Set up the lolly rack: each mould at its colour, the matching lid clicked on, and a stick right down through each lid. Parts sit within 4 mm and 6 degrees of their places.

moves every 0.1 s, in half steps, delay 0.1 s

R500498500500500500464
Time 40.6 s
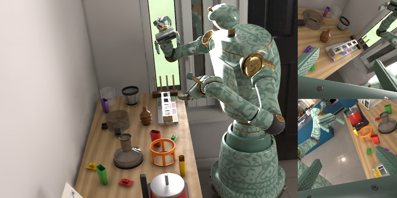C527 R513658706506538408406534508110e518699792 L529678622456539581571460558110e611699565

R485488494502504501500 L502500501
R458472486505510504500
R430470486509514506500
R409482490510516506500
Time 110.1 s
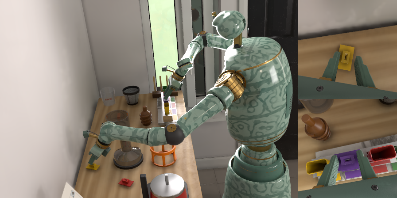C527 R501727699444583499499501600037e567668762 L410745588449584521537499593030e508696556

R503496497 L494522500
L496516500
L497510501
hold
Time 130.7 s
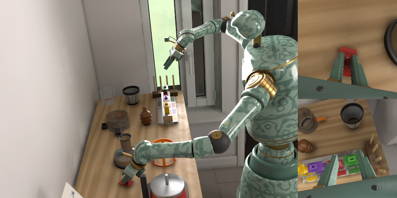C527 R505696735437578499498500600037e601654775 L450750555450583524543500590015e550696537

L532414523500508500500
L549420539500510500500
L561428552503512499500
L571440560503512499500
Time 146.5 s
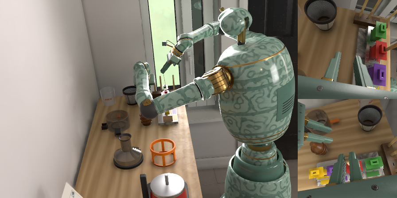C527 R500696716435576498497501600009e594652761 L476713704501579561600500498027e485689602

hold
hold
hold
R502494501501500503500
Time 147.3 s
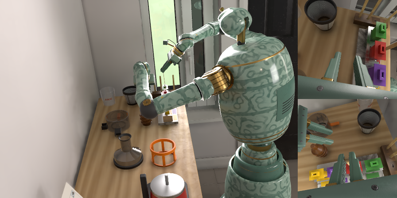C527 R501694717432573499498500600009e595652761 L476713704501579561600500498027e485689602

hold
hold
R503506499
R503512499
R500514500
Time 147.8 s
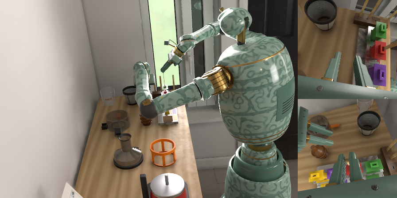C527 R501695717430571499499500600009e596653762 L476713704501579561600500498027e485689602

R501512498
R501506498
hold
hold
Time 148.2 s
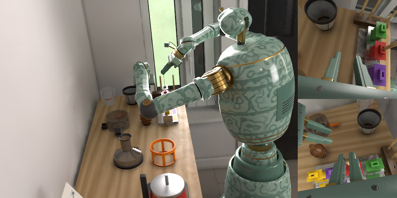C527 R501697717430571499499500600009e596654762 L476713704501579561600500498027e485689602

R503528499
R503560499
R500574500e496540505
R500572500e495538502
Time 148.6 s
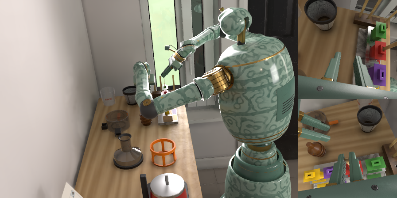C527 R501704716430571499499500600009e595658762 L476713704501579561600500498027e485689602

R503560499e496536500
R503548499e497530501
R502534501
R502522501500498500500
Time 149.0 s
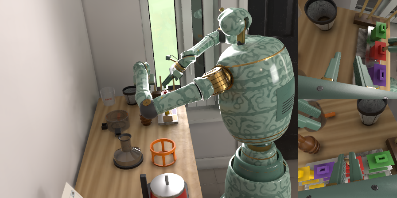C527 R501717716430571499499500600009e594666763 L476713704501579561600500498027e484689602

R503510499
hold
hold
hold
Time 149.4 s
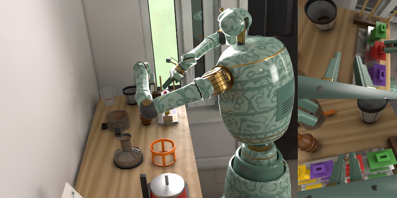C527 R501720717430571499498500600009e594668763 L476713704501579561600500498027e484689602

R500500500500500500500
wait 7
R500500500500500500514
hold
hold
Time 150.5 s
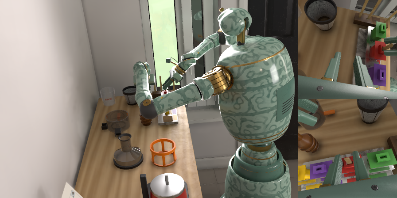C527 R501720717430571499498500600023e594668763 L476713704501579561600500498027e484690602

hold
R504490500 L504498506
R515462500 L511498532
R533442504501502498500 L516496562
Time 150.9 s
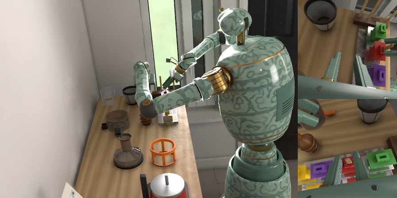C527 R501719717430571499498500600023e594668763 L476713705501579561600500498027e484690602

R559456525501504492500 L520494581497498501500
R581482545499506487500 L523492589
R592500556498506484500 L526490592
R592506556498506484500e579480535 L526488592499498502500
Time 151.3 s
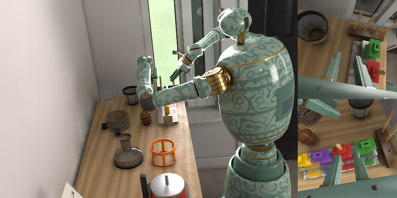C527 R515711723434575501501500600023e604660769 L481712723501580560600499499027e484690619

R580510549500504489500 L525488589
R560510539500502494500 L522490586497498501500
R532506521 L518500576
R510502506 L513508559
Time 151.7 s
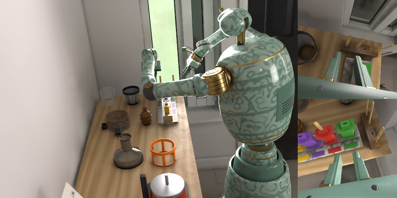C527 R530713733439580502503500600023e620658775 L486710743500581559600500500027e487687639

R501500498 L507506531
hold
hold
hold
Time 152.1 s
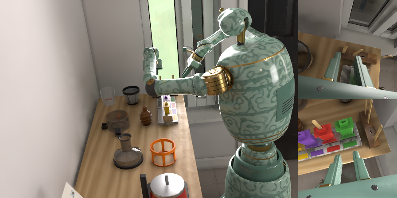C527 R531713733440580502503500600023e621658776 L487711749500581559600500500027e490686647

L497526518502500501497
L495552535500500500497
L495552535
L497540529
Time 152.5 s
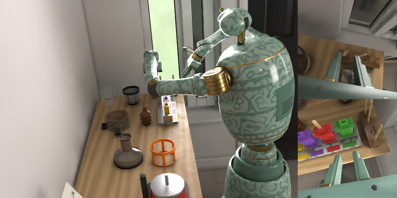C527 R531713733440580502503500600023e621658776 L486719755500581559600500500024e494689652

L500528522
L502520518
L501510509
hold
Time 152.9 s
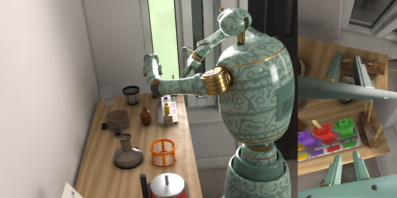C527 R531713733440580502503500600023e621658775 L486724759500581559600500500024e497690656

hold
L501500498502500501484
hold
L500498500
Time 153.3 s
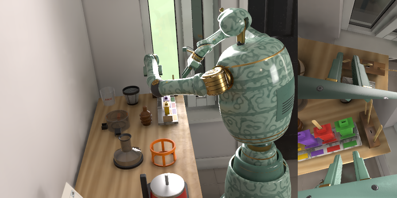C527 R531713733440580502503500600023e621658775 L486725759500580559600500500010e497691655

hold
hold
hold
L501462498
L500426496500498500500
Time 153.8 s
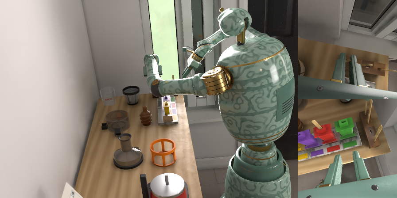C527 R531713733440580502503500600023e621658776 L486724759500581559600500500009e497691655

L496422488500486500500
L494436483498472499500
L489448472498466499500
L489454463500464500500
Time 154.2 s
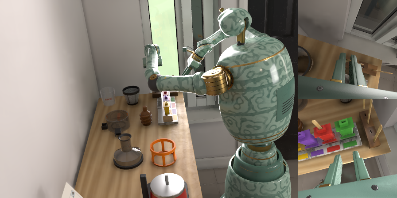C527 R531713733440580502503500600023e621658776 L485708756492581558599500515009e494683655

L490460455500464500500
L489464451498464499500e481464471
L492468450498462499500e480452469
L495472447498462499500e483454467
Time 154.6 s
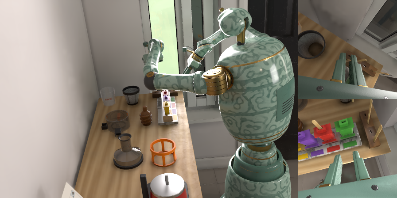C527 R531713733440580502503500600023e621658775 L482699744474581553589500545009e489674647

L497476443498464499500e486452471
L499476442498464499500e488444470
L504480441499464497500e493446474
L508482441499464497500e497446475
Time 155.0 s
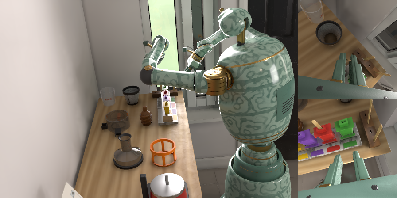C527 R531713733440580502503500600023e621658776 L482694733462581544576500566009e486666641

L509482439498462499500e499452480
L513486440498462499500e501460486
L516488442498464499500e505454487
L521488442498464499500e508452490
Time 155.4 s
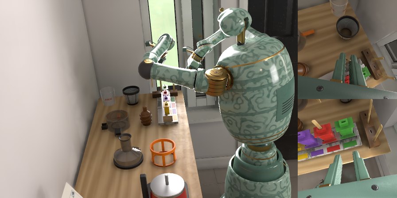C527 R531713733440580502503500600023e621658776 L484691720451581532554499584009e486656636

L523490440497462497500e507462492
L526492444497464497500e510460495
L530492445498464499500e513458501
L534494447498462499500e514464503
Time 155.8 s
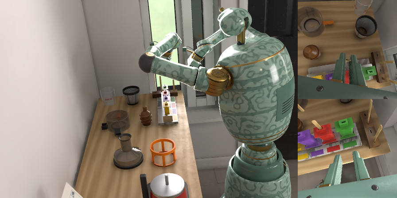C527 R531713733440580502503500600023e621658775 L489689708445582517529499596009e487646634

L536498447499462497500e513470505
L537502450499466497500e516466504
L541508451498476499500
L539516455498486499500
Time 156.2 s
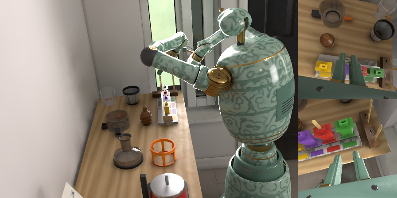C527 R531713733440580502503500600023e621658776 L498690695443582501501499600009e491638634

L524512473
L508504490
L503500499
hold
hold
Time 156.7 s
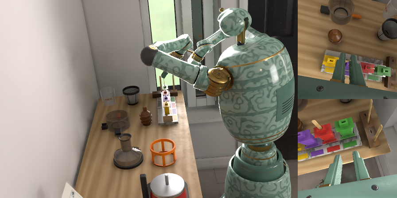C527 R531713733440580502503500600023e621658776 L501691692444583500499500600009e490638634

hold
L504502469501498498500
L506506440
L504510446
L502514468
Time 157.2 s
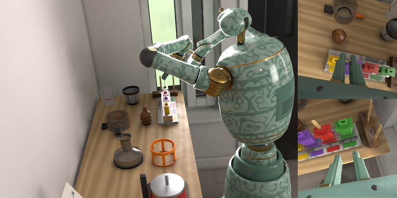C527 R531713733440580502503500600023e621658776 L502692685444583499498499600009e489639629

L503518488498498499500
L501518496
L501516498
L501514498
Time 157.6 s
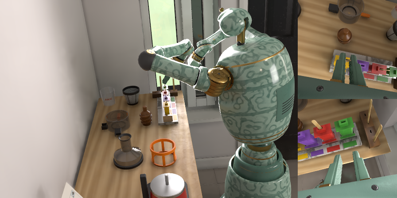C527 R531713733440580502503500600023e621658776 L502696681444583499497500600009e487641627

L501516498
hold
hold
hold
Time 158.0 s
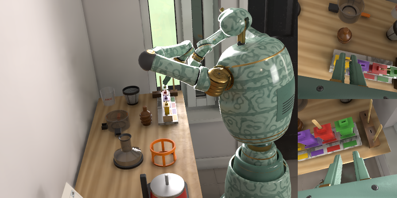C527 R531713733440580502503500600023e621658776 L502697681444583499497499600010e487641627

L496500499
L496492499
L496490499
L498490499
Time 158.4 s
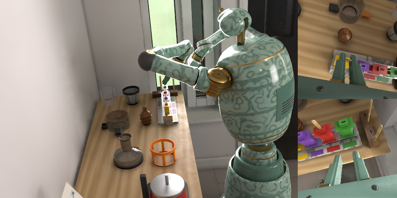C527 R530713733440580502503500600023e621658776 L502696681444583498497500600009e487641627

hold
hold
hold
L499502497500502500500
L496502499
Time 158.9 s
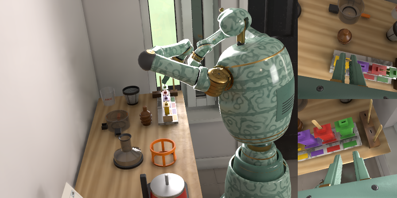C527 R531713733440580502503500600023e621658776 L501695681444583498497500600009e488641626

L498506499
L500508500
L503510499
L501510498
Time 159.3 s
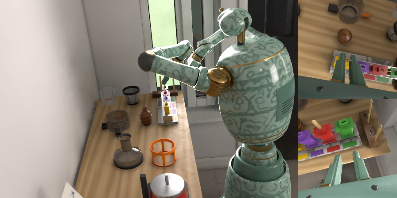C527 R531713733440580502503500600023e621658776 L501697681444583499498500600009e487642626

hold
hold
hold
L503530499
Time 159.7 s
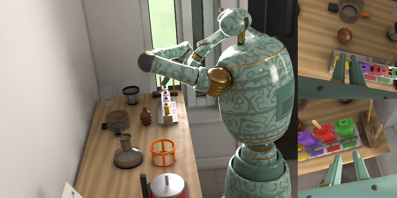C527 R531713733440580502503500600023e621658776 L501698681444583499498500600009e487642626

L503562499e494524515
L502574501e492530516
L503572499e492536516
L501560498e496528516
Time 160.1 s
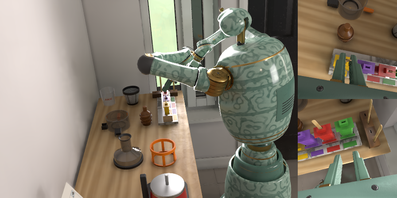C527 R531713733440580502503500600023e621658776 L501709681444583499498500600009e486647629

L501544498e498512510
L503532499e499508508
L503522499
hold
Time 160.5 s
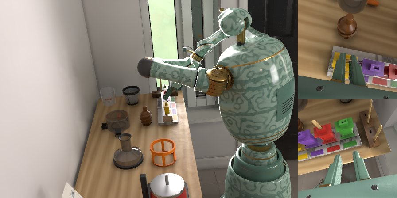C527 R531713733440580502503500600023e621658775 L501720681444583499498500600009e485651632

L500502500
hold
hold
L501500498500500500514
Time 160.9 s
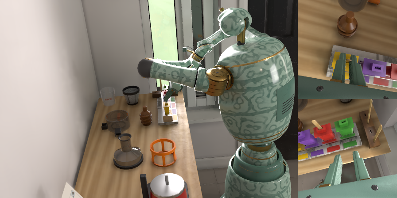C527 R531713733440580502503500600023e621658775 L501721681444583499498500600009e485652632

hold
hold
hold
R502496501500502500504 L503492499
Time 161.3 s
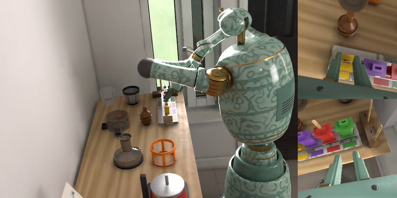C527 R531713733440580502503500600023e621658775 L501722681444583499498500600023e485652632

R505486510500516500500 L509466499
R506474522500530500500 L520444504500502500500
R510472530500534500500 L546456520500508500500
R512476535500534500500 L567480537500514500500
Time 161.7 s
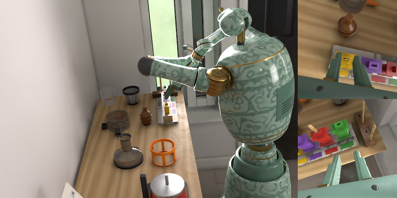C527 R531710736441580509515500599027e621656775 L503715681444583499498500600023e486648632

R511480539500536500500 L567496543500512500500
R511482539500536500500 L556504537500508500500
R511482539502536501500 L531504519
R511484539502536501500 L511502504501502498500
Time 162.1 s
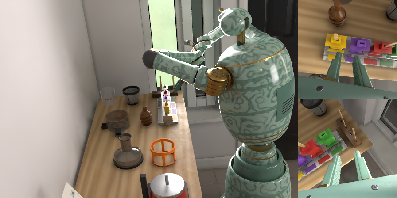C527 R534706744445580524540501591027e621652774 L516713690444583504507500600023e492647647

R509486538500536500500
R506486539501536498500
R504486540501536498500 L500498500
R498488538500534500500e483482489
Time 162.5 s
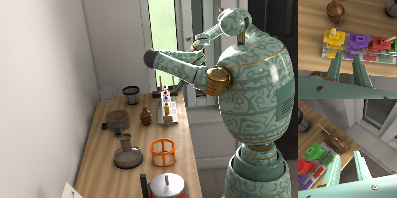C527 R535703753454580538564500577027e620649773 L518713690445583504508500600023e492647648

R486492529500534500500e468484483
R477496521502536501500e455486478
R472500506502536501500
R472504495500536500500
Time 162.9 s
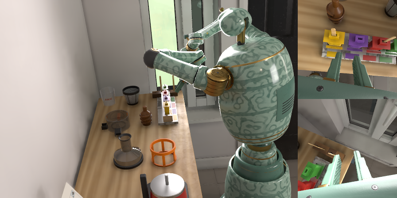C527 R533702760466581549582500557027e613646770 L518713690445583504508500600023e492647648

R470506488500534500500
R472508483502534501500
R476508480502536501500
R476510480500536500500
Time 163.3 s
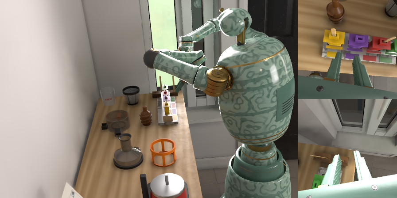C527 R526703758481581556594500533027e599645762 L518713690445583504508500600023e492647648

R476512480499534502500
R476514478501532503500
R473522475502522501500
R469530475500512500500
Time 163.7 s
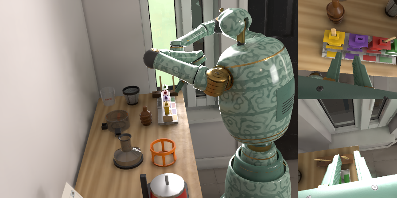C527 R521706753496581559600500506027e587647752 L518713690445583504508500600023e492647648

R480522486
R493506495
hold
hold
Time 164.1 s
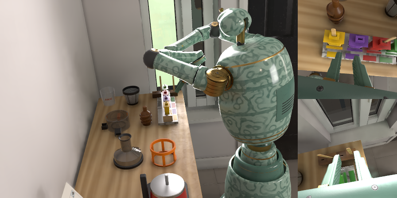C527 R516711750500581559600500501027e581651747 L518713690445583504508500600023e492647648

R502528512500500500497
R503556525
R504556529
R502542527
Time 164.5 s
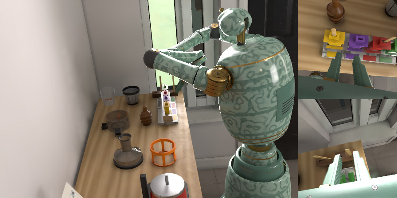C527 R516717752500581559600500501024e581655748 L518713690445583504508500600023e492647648

R502528522
R500520517
R501510509
hold
